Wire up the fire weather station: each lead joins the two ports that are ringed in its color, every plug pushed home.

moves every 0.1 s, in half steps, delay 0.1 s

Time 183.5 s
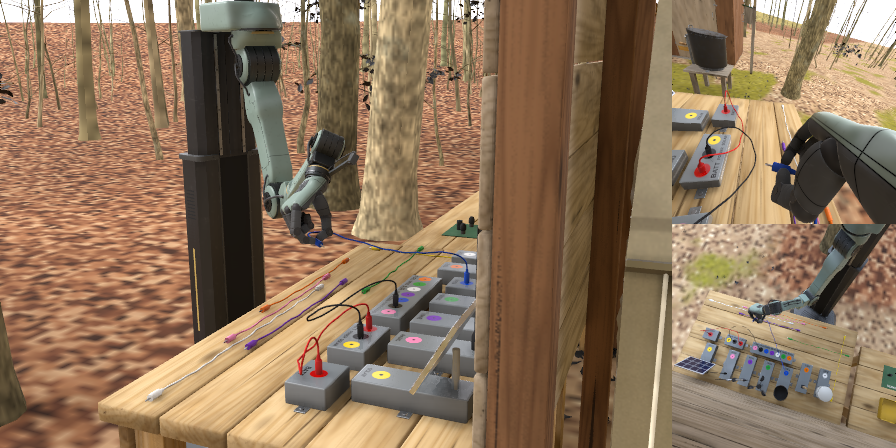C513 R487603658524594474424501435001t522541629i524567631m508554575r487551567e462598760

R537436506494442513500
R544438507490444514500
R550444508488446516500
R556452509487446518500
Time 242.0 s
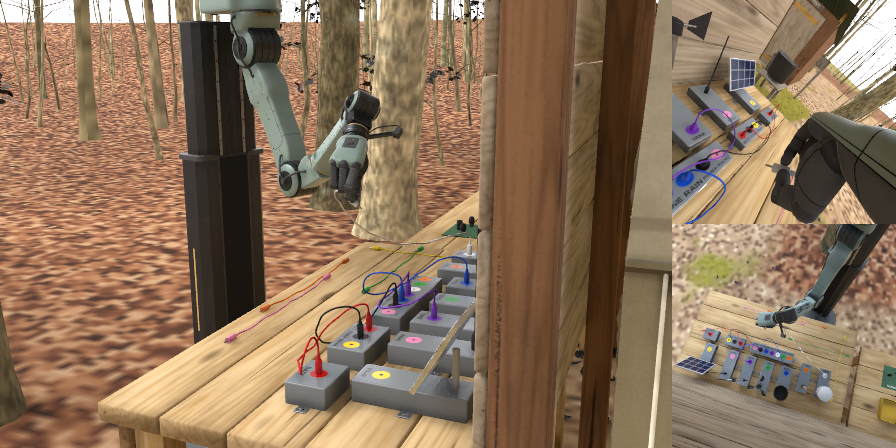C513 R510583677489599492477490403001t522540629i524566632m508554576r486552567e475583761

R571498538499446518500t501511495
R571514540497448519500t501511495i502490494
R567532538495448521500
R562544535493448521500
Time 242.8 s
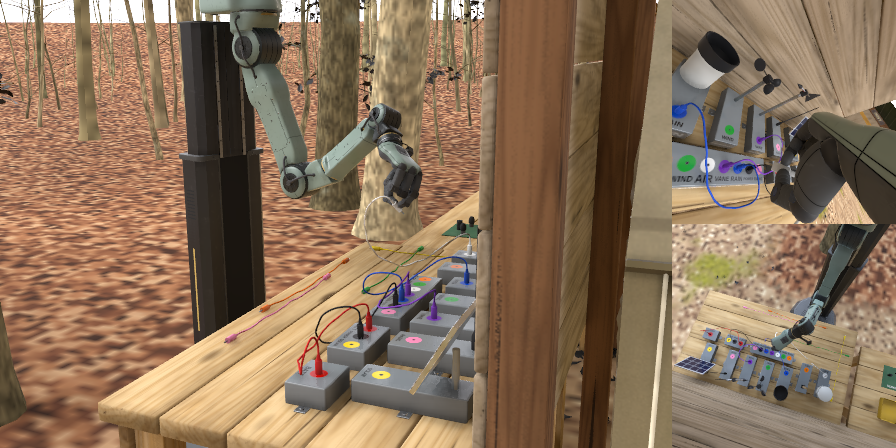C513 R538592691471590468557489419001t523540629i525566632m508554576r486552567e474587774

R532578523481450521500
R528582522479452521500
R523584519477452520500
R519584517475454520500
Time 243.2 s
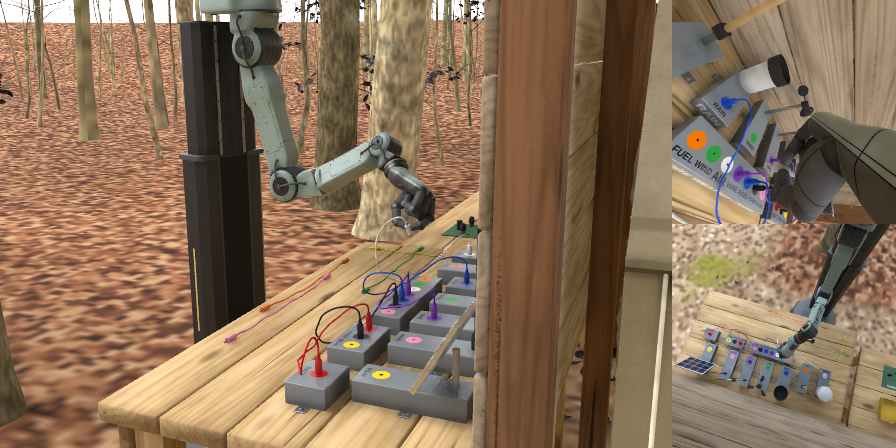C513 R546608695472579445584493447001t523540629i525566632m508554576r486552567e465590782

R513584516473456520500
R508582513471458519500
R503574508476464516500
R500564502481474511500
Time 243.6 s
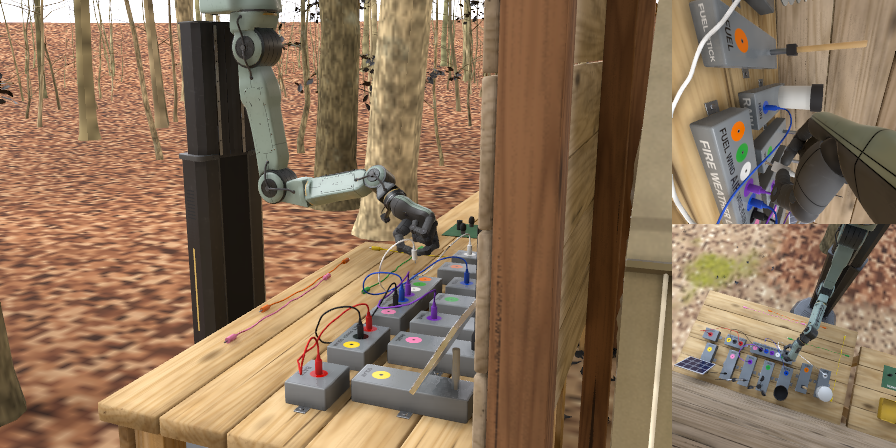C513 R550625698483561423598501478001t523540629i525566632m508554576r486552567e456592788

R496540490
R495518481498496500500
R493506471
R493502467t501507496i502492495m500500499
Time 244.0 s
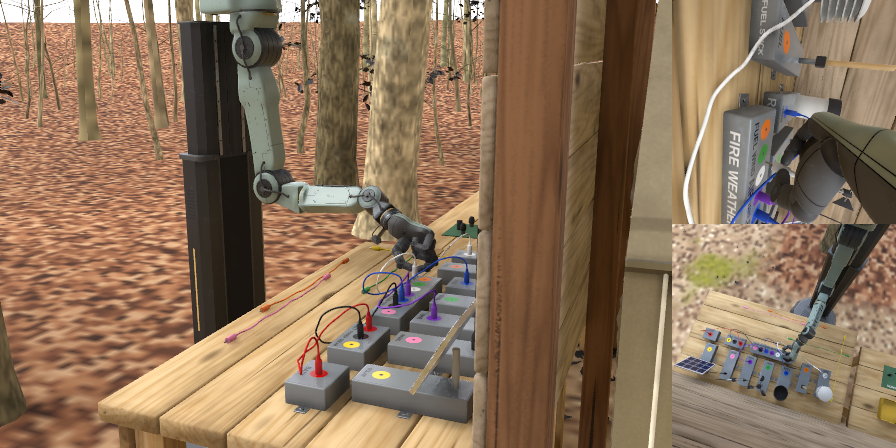C513 R550634696489554416599505490001t523540629i525566632m508554576r486552567e454593789

R493498467t500505498i501495497
R495498470t500506498i501493497
R497498480
R498496488m500500501
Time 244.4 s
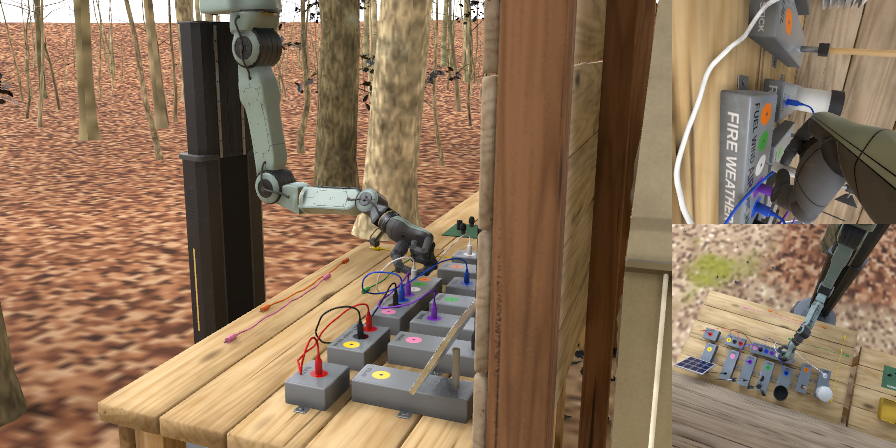C513 R549634688489554416599504490001t523540629i525566632m508554575r486552567e455592787

R499496494
hold
hold
R500504502491500505500
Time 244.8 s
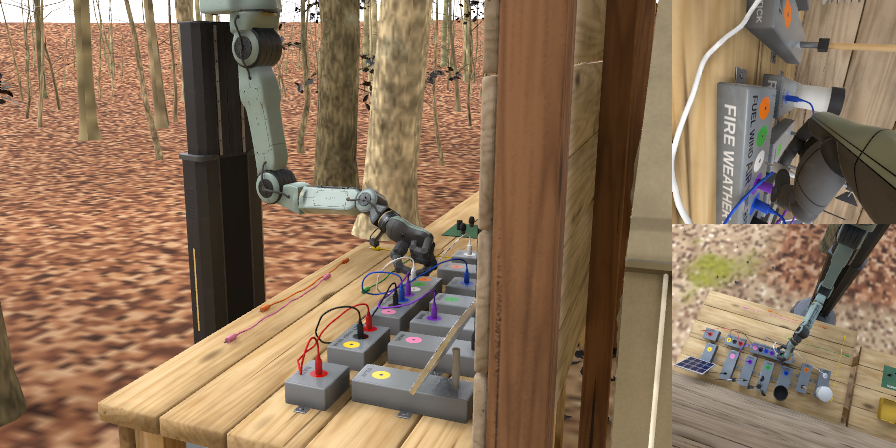C513 R549633687489554417599504490001t522539630i525565632m508554576r486552567e456592786

R502508502485500508500
R502508502488500504500
R502506500
R500508500
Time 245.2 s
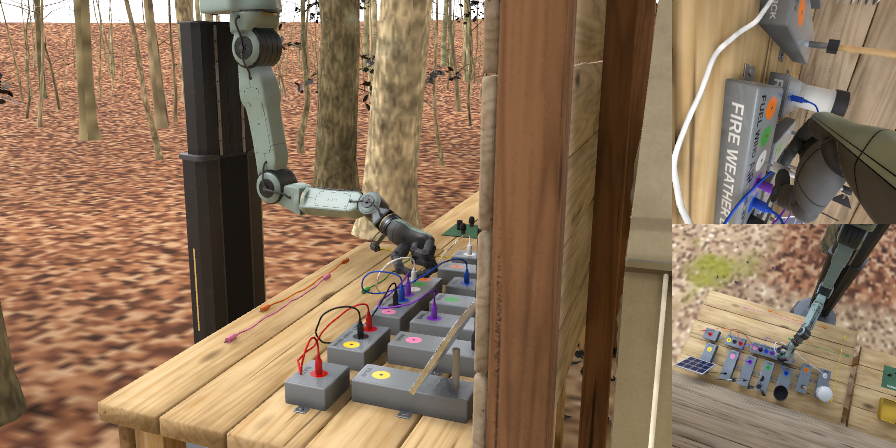C513 R549634687487547413599507490001t522539630i525565632m508554576r486552567e456592787

R500508500
R500510500
R500508500
R500506500
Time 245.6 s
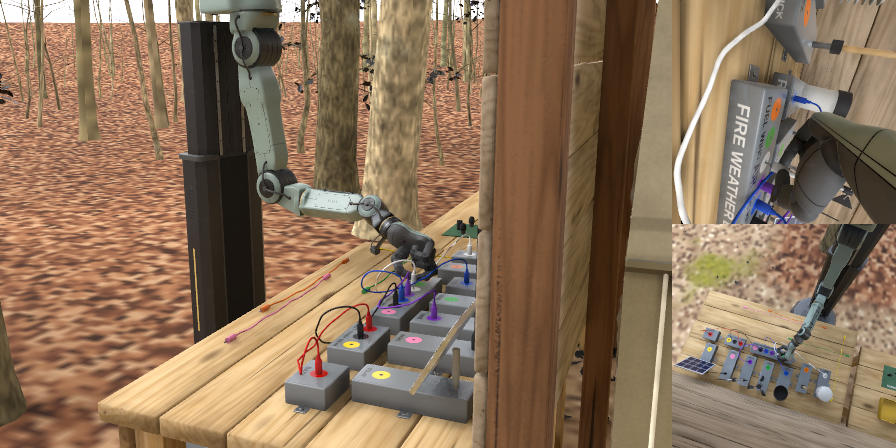C513 R549636687487547413599507490001t522539630i525565632m508554576r486552567e456592787

Rt500508497i501493496
Rt500507497
hold
R498500500502500500500t501509496i502491495r500500501
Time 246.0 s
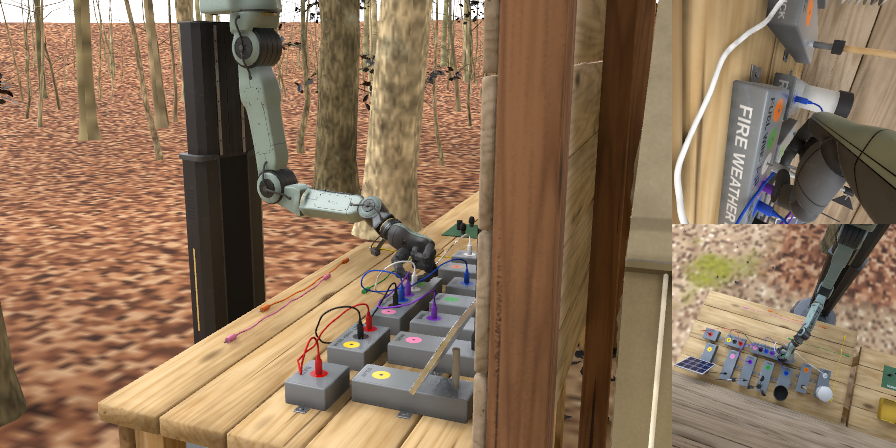C513 R549637687487547413599507490001t522540630i524566632m508554576r486552567e456592787

R498502500509502491500t502514494i503486492m500500502r500499502
R498502500517502479500t502515493i503486491m500500501r500499501
R498502498520500475500t502518491i504483489
R498502498520500475500t502520489i504481487m500500499r500501499
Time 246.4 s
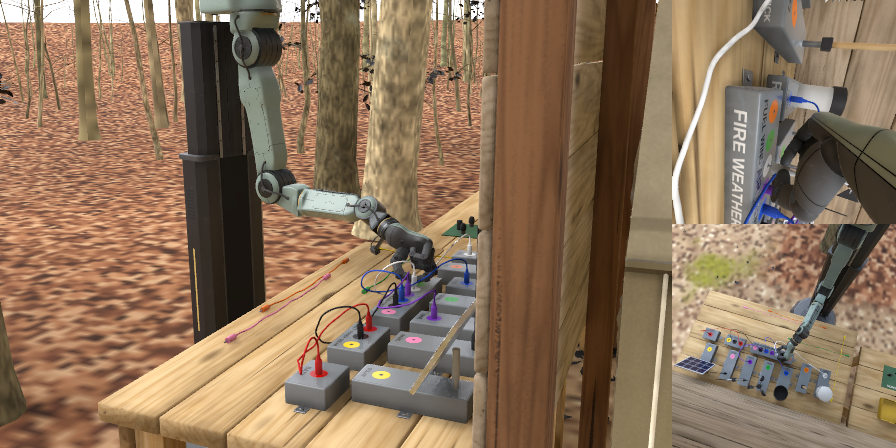C513 R549637687492555417599498489001t522540630i525566633m508554577r486551569e455592787

R498504498520500475500t503518491i504483489m500500498
R500504498519500477500t503520490i504480487
R500504500512502484500t504522488i505478485
R502508500t505525486i506476482
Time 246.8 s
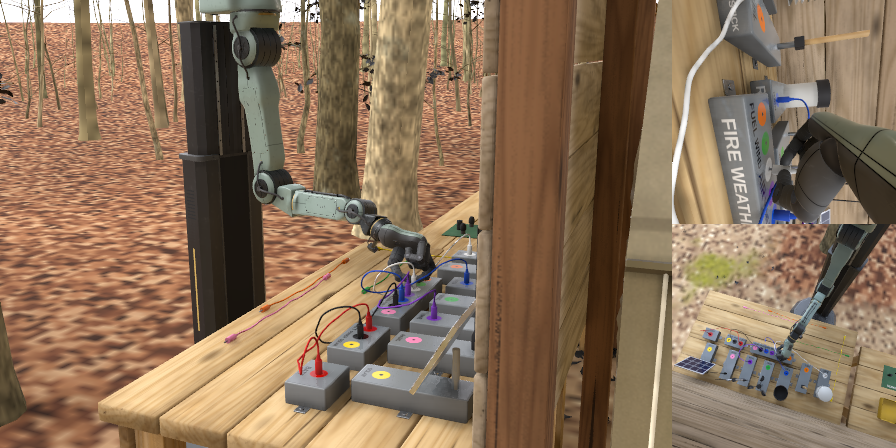C513 R549638687503567425597482487000t520540629i525566633m508554575r486552568e453593787

R502512500t506527484i506474479
R502516500t506528483
R502518500
R502520500
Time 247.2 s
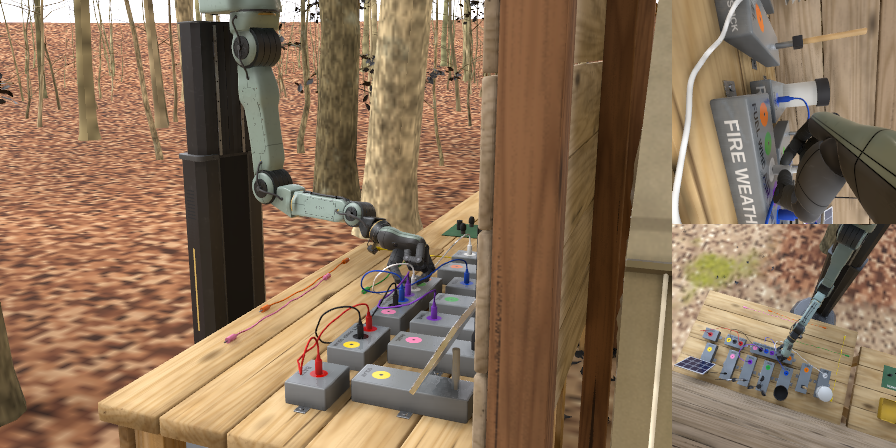C513 R548639687503567426597480487000t519541629i524566633m508554575r486552568e453593787

R502522500
R502526500
R502526498
hold
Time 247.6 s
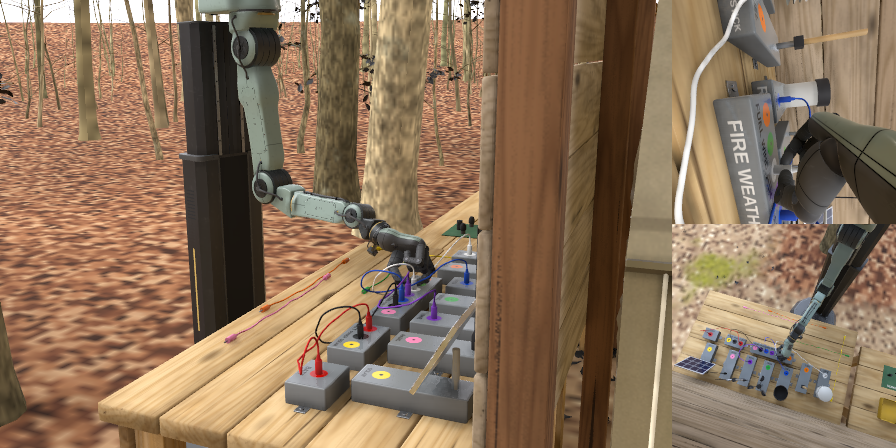C513 R549640687504566425597479487000t518541629i524566633m508554575r486552568e453592787

hold
R500512500500500502500t507525486i506476482m500500501r500499501
R500502500500500500500t506513494i503490490m500499506r500498505
R500500500t504498500i500506496m500498509r500500507
R500498502t504504500i500502498m500500507r501498509
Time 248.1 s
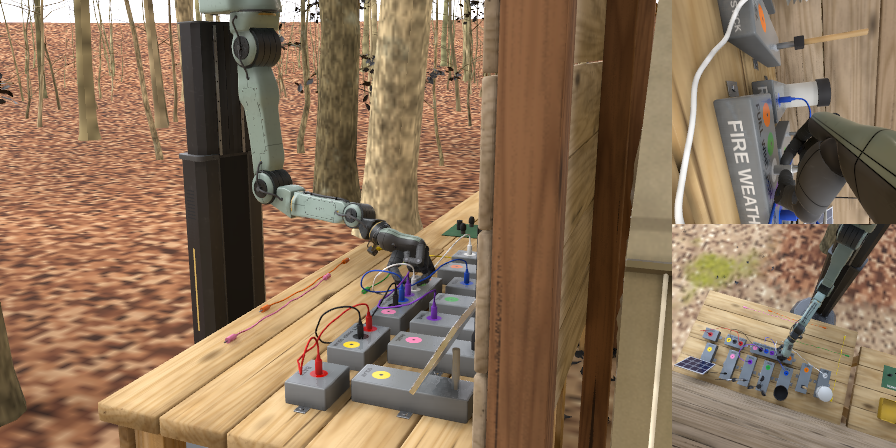C513 R549640687504567426597480487000t518541629i524566633m508554576r486551568e453593788

R502492512506500499500t503501500i498504499m499500508r501498507
R503482522512500498500t502497500i499506500
R505472534518500499500t501492500i498509500m500500503
R503464548522500499500t500489501i499510500m500500501
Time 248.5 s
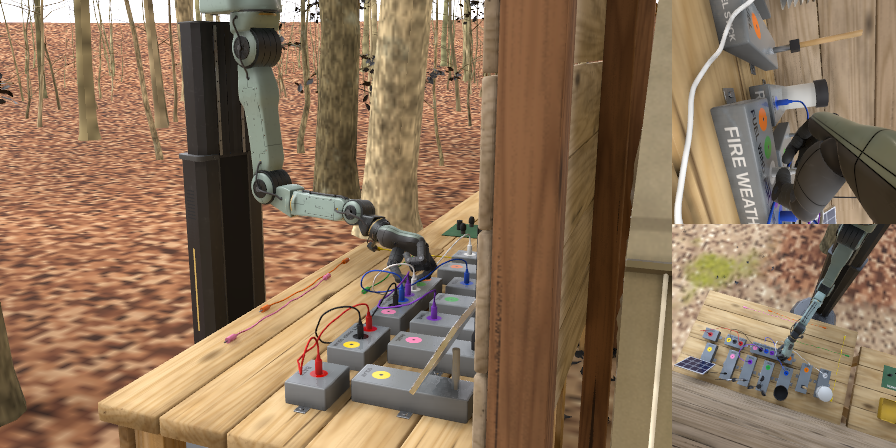C513 R549638690504570429597479486002t523541629i524572630m508552588r487549579e452593788

R504454562520500499500t500489501i499510500m500500501
R505448568516502500500t499490501i499510500
R503438544517514495500t498490503i498510504
R497430517521528493500t496490508i497510509
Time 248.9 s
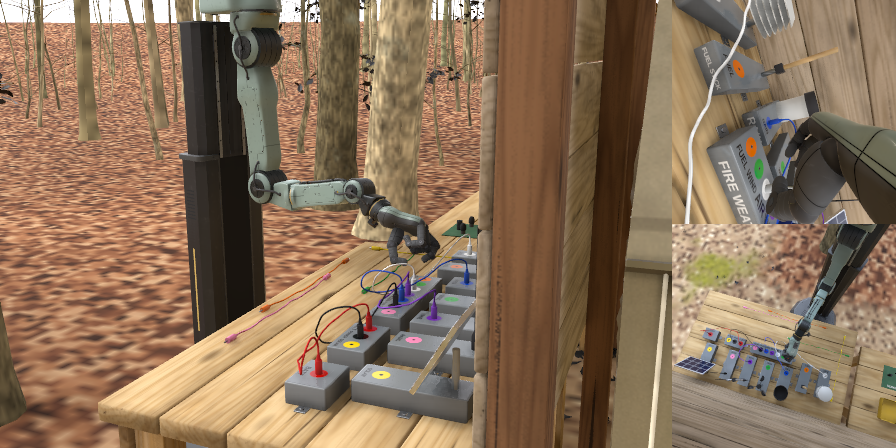C513 R550629703505579439597481482022t523527630i523585630m508552590r487548579e449593792

R490426498525538490500t496490513i498510513
R478430491528546487500t498492511i499507511
R464432489528548486500
R449438488526550486500t498499502
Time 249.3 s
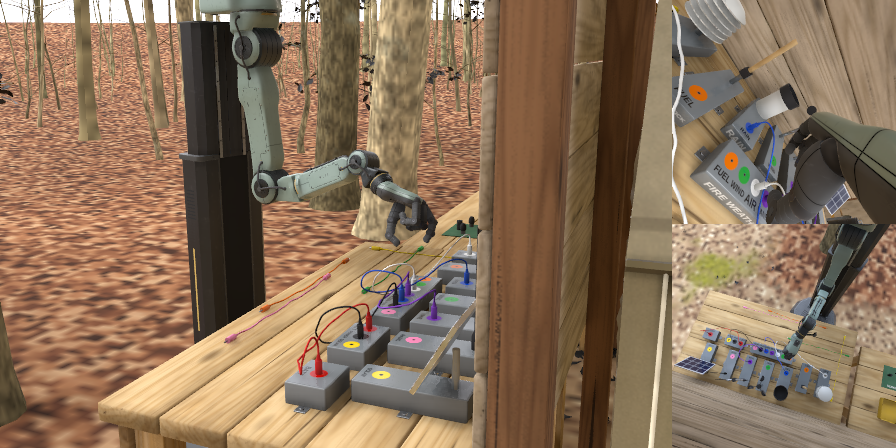C513 R547614705498589455586479454042t518514643i520599645m508552590r487548579e453593789

R439448483524552484500t500502500
R432460482522552484500t502501500
R427472483520552485500t502500500
R422478482518552485500t499498501
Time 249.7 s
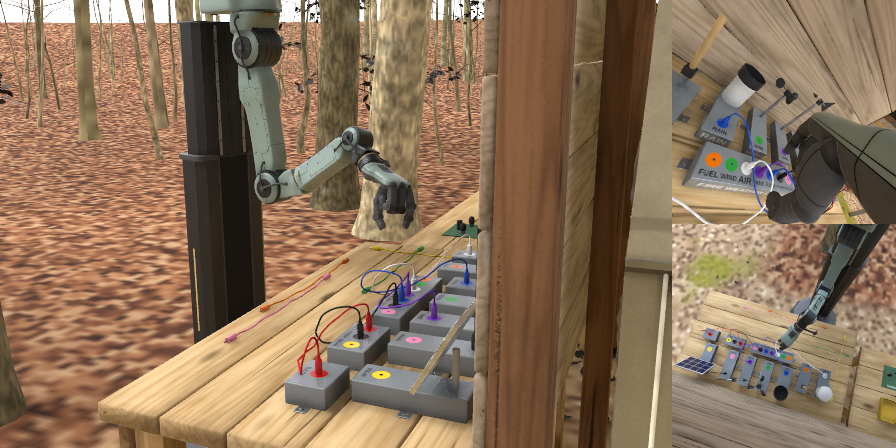C513 R535603704497596473560481422042t519514645i520600646m508552590r487548579e455592787

R421486484516554483500t500498500
R419490486514554484500t500499500
R417496487512554484500
R417498487510554484500
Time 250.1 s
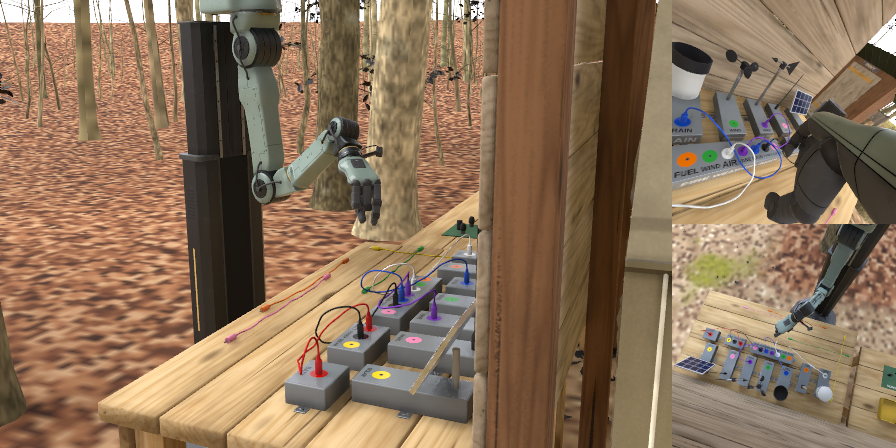C513 R518600702503599486523486404044t519513645i520600646m508552590r487548579e452593788

R417502489510554484500
R418504491508556485500
R418508491504556485500
R418510493502556486500
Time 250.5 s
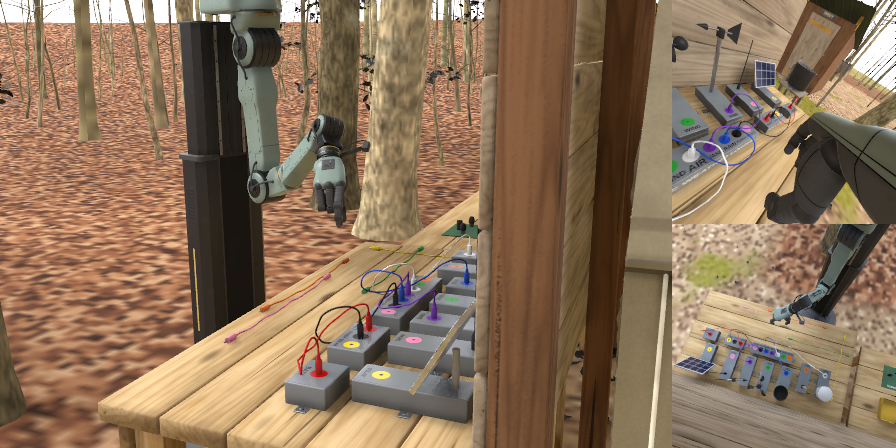C513 R502600700511599490487492401044t519513645i520600646m508552590r487548579e448593791

R418510494502556486500
R418512494500556486500
R418514496496556486500
R421516498496556486500
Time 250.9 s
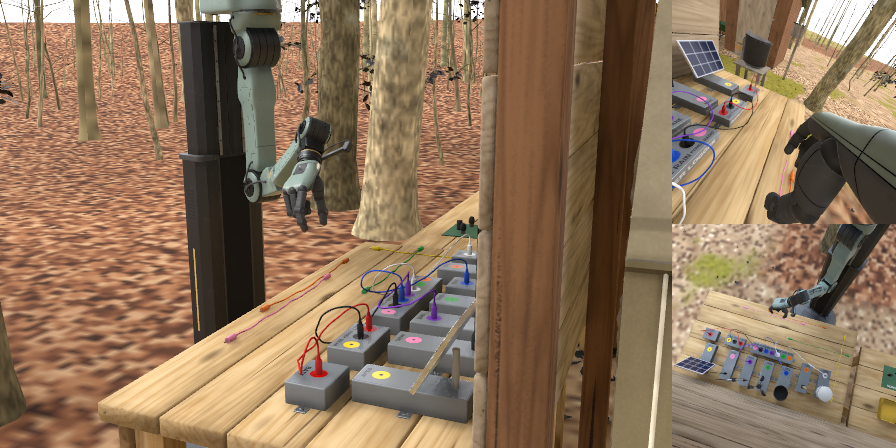C513 R483602699519597485443499418044t519513645i520600647m508552590r487548579e444593795

R421516498494556487500
R421518498492556489500
R421518500492556489500
R423518500490556489500
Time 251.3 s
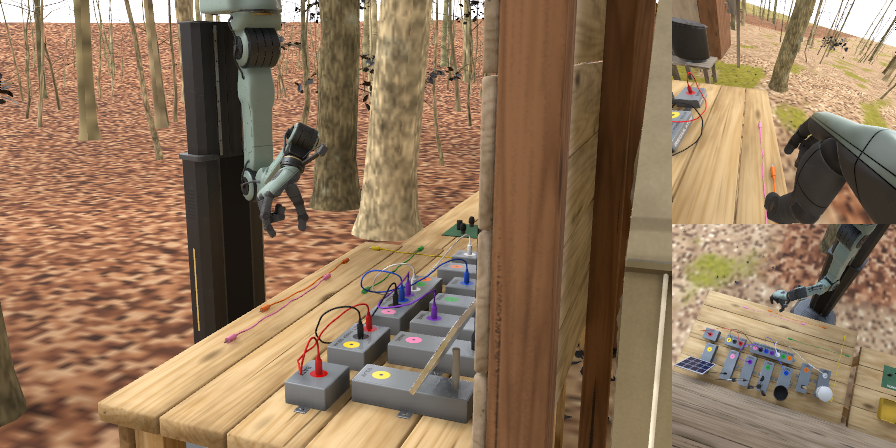C513 R466605699521594472414504448044t519513645i520600647m508552590r487548579e442593800

R423520502489556492500
R423520502489556492500
R425522501487556492500
R428522503485556494500
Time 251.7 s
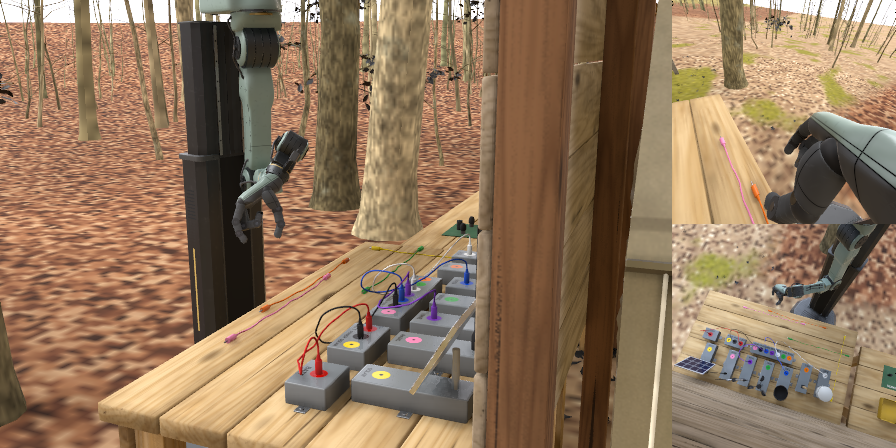C513 R449609699514589457401510487044t519513645i520600647m508552590r487548579e441593803

R428522503485556496500
R428522503483556497500
R428524503483554497500
R430526505483554497500
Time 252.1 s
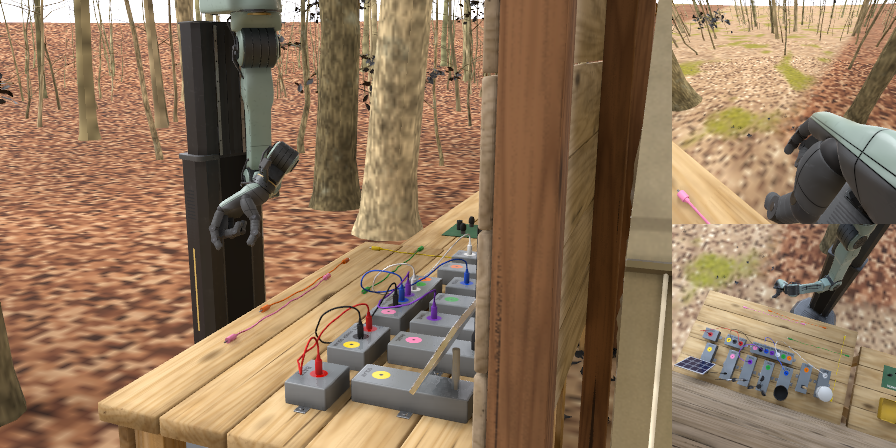C513 R432614699497583444405515527044t519513645i520600647m508552590r487548579e442593804

R432524505482554499500
R436522504482552501500
R444520503484542502500
R454518503488530502500
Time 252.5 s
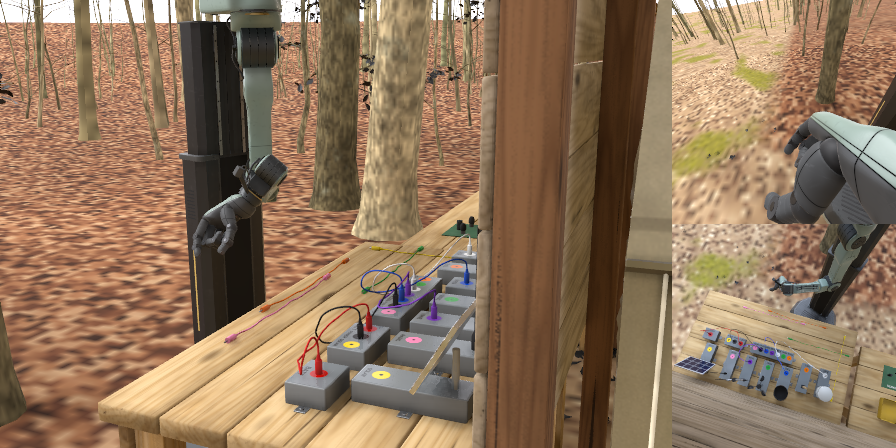C513 R416619700475575439423523560044t519513645i520600647m508552590r487548579e443593801

R472510502494516501500
hold
hold
hold
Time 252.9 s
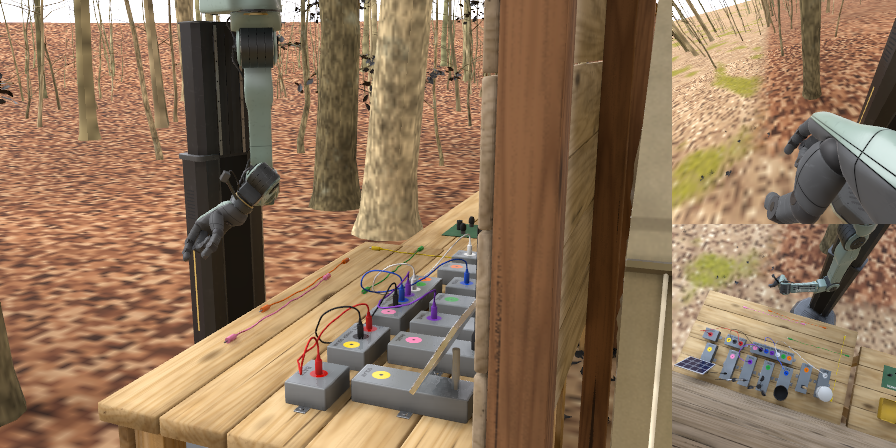C513 R409621701465571439432526569044t519513645i520600647m508552590r487548579e444593800

hold
hold
B500500503
B500500508
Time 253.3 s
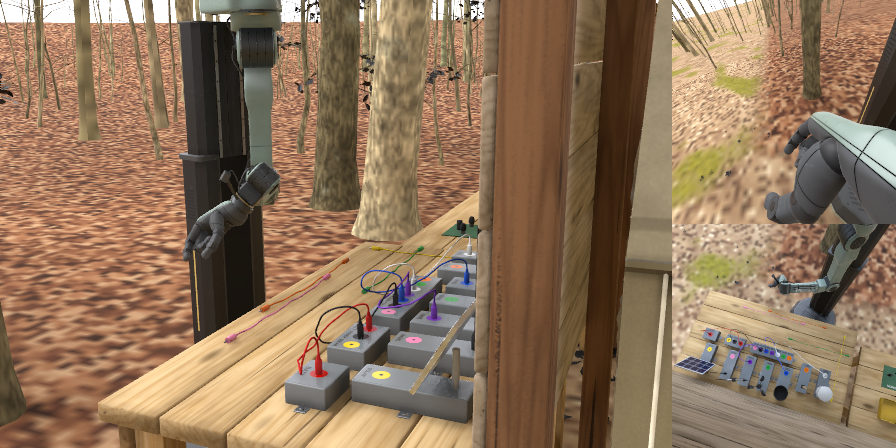C513 R409621701465571439432526569044t519513645i520600647m508552590r487548579e444593800

B500500514
B500500520
B500500525
R502500500 B500500531
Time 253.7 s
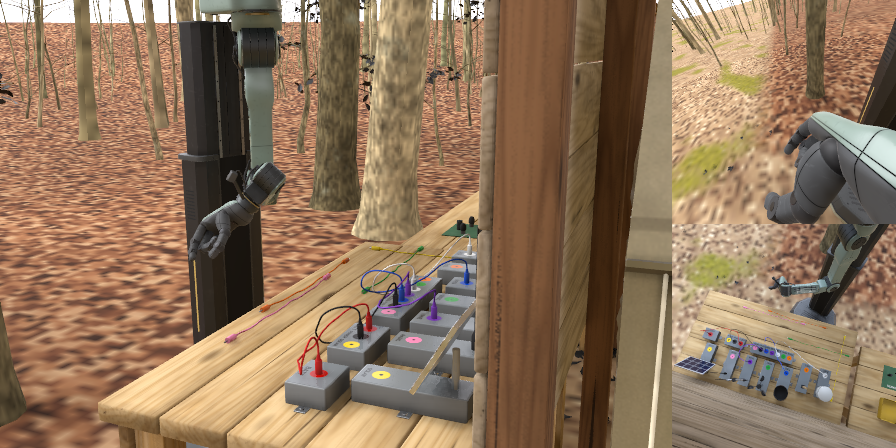C513 R414621700468571437429526565044t519513645i520600647m508552590r487548579e444593800

B500500536
B500500540
B500500545
B500500549
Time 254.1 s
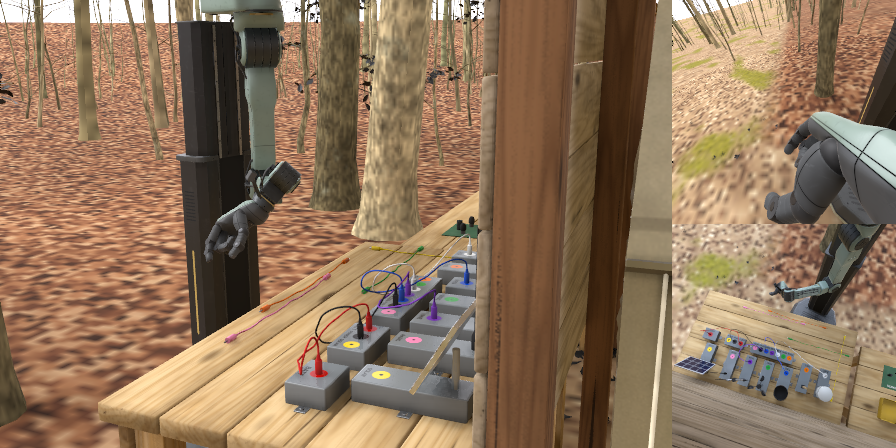C513 R427621699476571434422526557044t519513645i520600647m508552590r487548579e445593802

B500500553
B500500556
B500500560
B500500562
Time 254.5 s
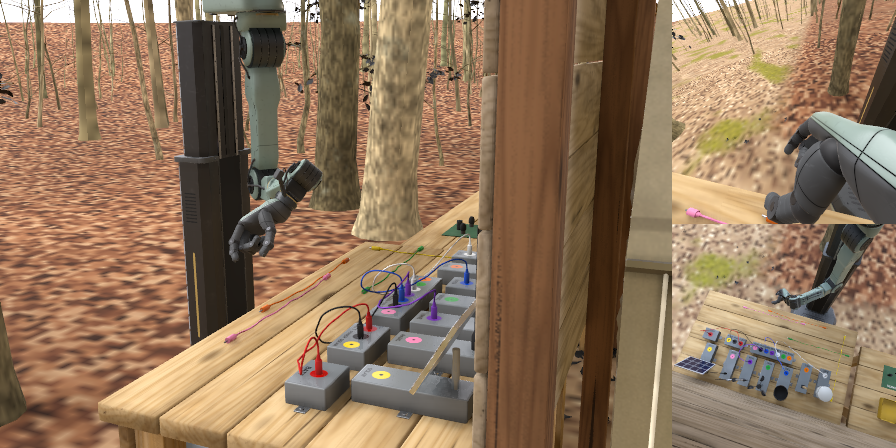C513 R446621700487571431414526543044t519513645i520600647m508552590r487548579e446593804

B500500564
B500500566
B500500568
R502500500 B500500569
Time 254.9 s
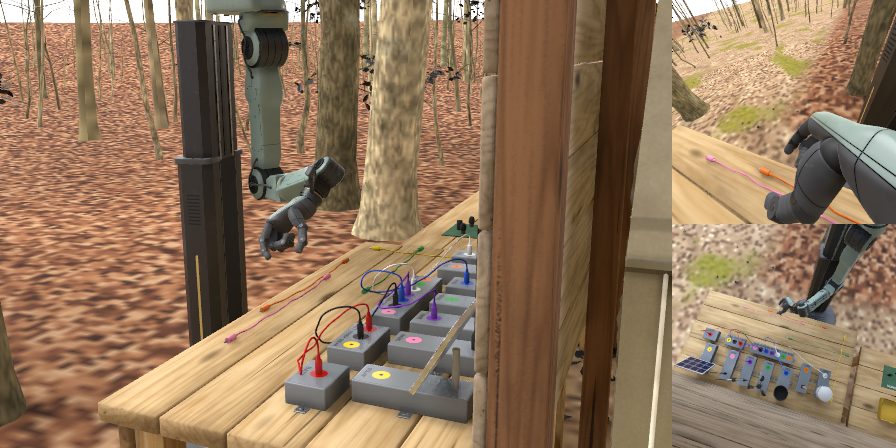C513 R467621705501571430407526525044t519513645i520600647m508552590r487548579e447593807

B500500569
B500500569
B500500569
B500500567
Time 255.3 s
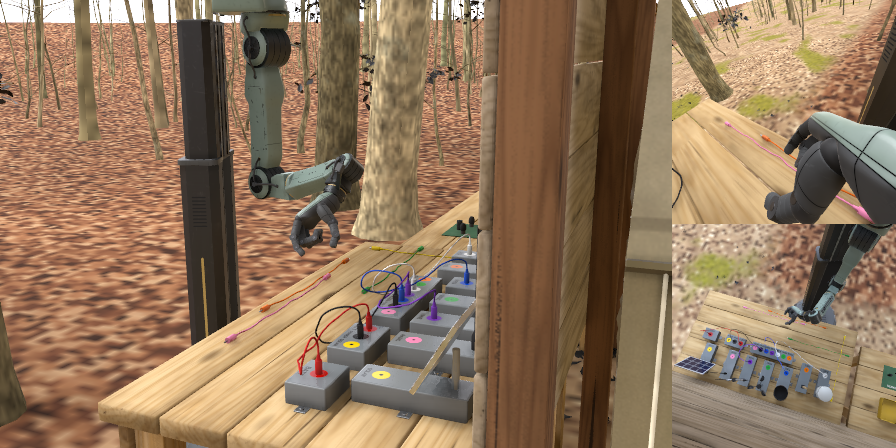C513 R489621715516571432404526504044t519513645i520600647m508552590r487548579e447593811

B500500565
R498500500 B500500564
B500500562
B500500558
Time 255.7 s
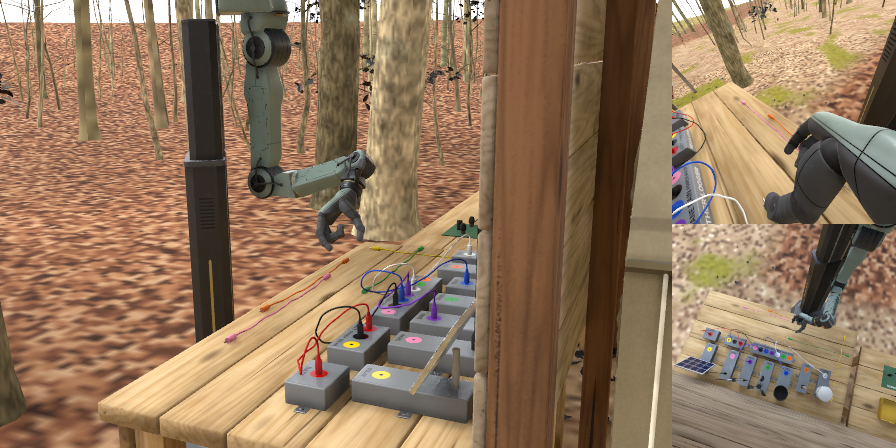C513 R506621729529571436405526485044t519513645i520600647m508552590r487548579e446593814

B500500555
B500500552
B500500548
B500500543
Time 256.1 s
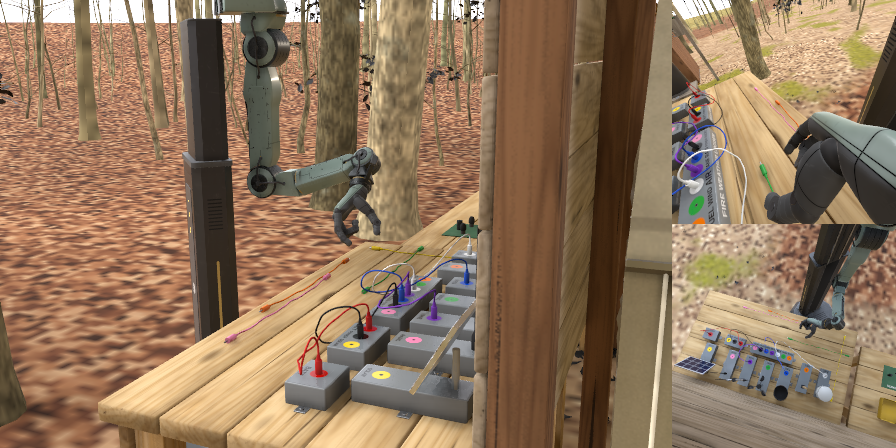C513 R519621742540571442408526469044t519513645i520600647m508552590r487548579e445593817

B500500538
B500500533
B500500529
B500500524
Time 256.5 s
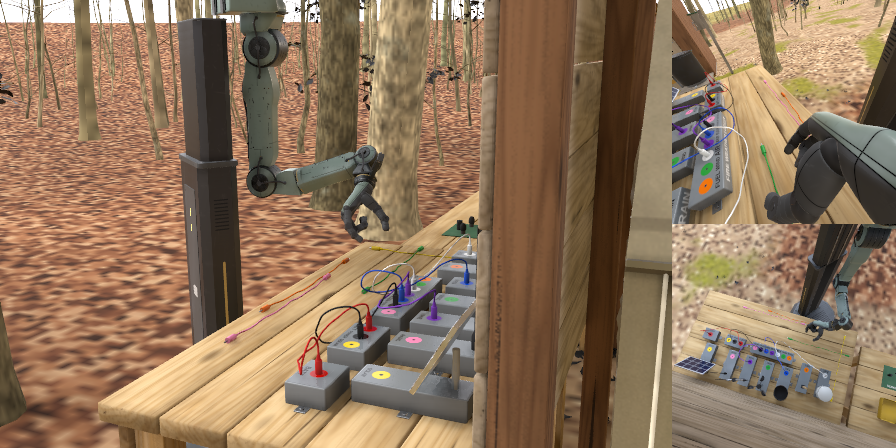C513 R526621753546571447413526459044t519513645i520600647m508552590r487548579e444593819

B500500517
R500500498 B500500512
B500500506
hold
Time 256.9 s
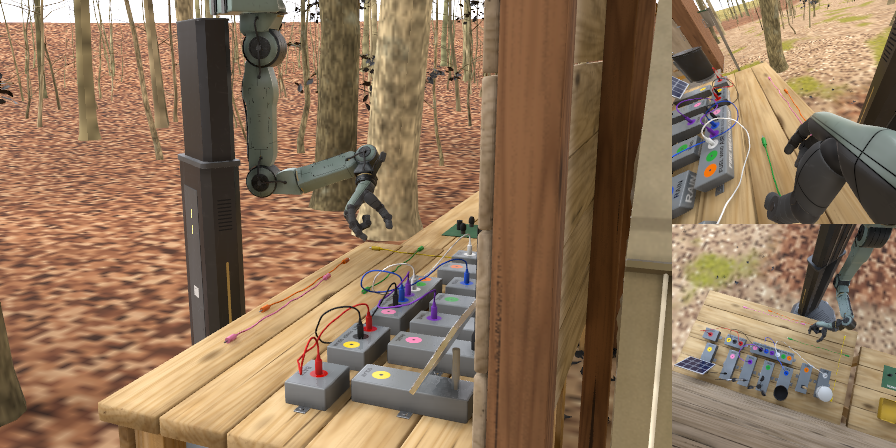C513 R529621758549571449415526455044t519513645i520600647m508552590r487548579e444593819

hold
R502486486t500501498i500498497
R505476465500502502500t501505491i500495491
R505488441501512506500t503509484i502492486
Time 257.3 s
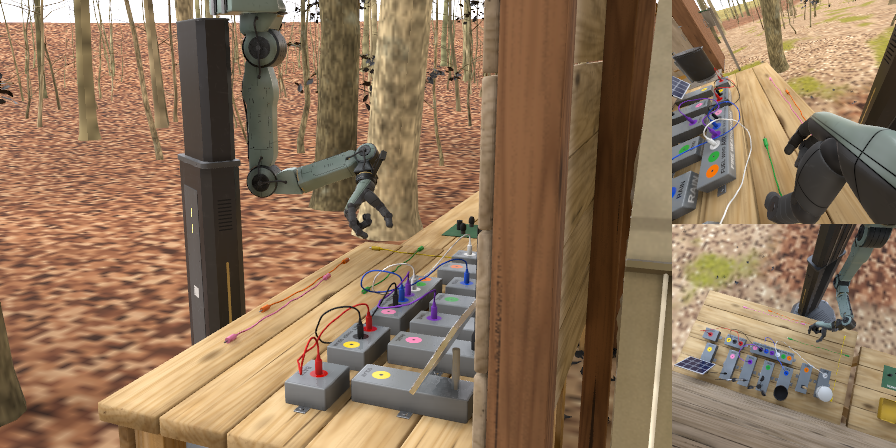C513 R529619755549571449415526455042t519514644i520597644m508552590r487548579e444593819

R504506422504522512500t502511487i502492488
R501526417505530517500t502510493i502491494
R498540421503536522500i501495499
R494548438503536522500t500500499i500499499m500500499r500500499
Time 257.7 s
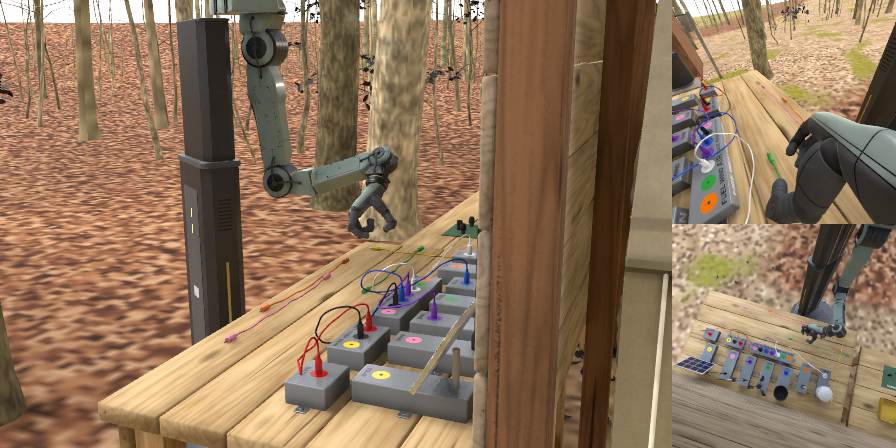C513 R528622738532577444406518472023t522527629i522586631m508552590r487548579e458593815

R495552452503532520500t499494501i500498500m500501500r500500501
R494554462503528518500t500498500i501496500m500500501
R496550474502526516500t500503500m500500501
R497550482502524514500t500506499i500498500
